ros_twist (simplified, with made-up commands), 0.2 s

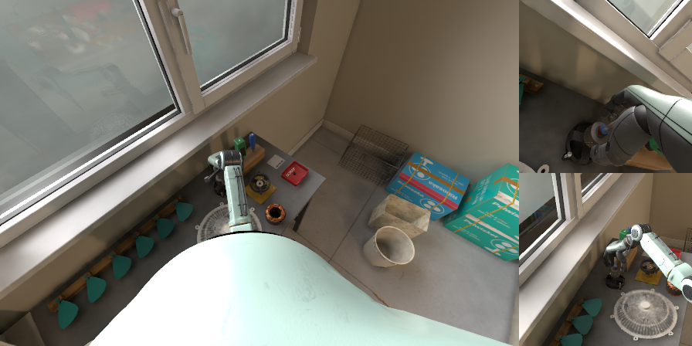R 666 102 112, -1 0 -100, 90 43 -1, 62, tips 20 15 149, 31 97 150, 8 96 150, -14 48 80. Base. Head -8 56. Camera 101 -9 935, 56 -7 -83, -13 -99 0

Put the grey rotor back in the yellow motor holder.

twist: {linear: {x: -0.005, y: 0.000, z: -0.096}, angular: {x: 0.00, y: 0.00, z: 0.00}}
gripper: {position: 0.062}
thumb: {thumb_x: 0.000, thumb_y: 0.000, thumb_z: 0.000}
index: {index_x: 0.000, index_y: 0.000, index_z: 0.000}
middle: {middle_x: 0.000, middle_y: 0.000, middle_z: 0.000}
ring: {ring_x: 0.000, ring_y: 0.000, ring_z: 0.000}
cmd_vel: {linear: {x: 0.000, y: 0.000}, angular: {z: 0.00}}
head: {pan: 0.00, tilt: 0.00}
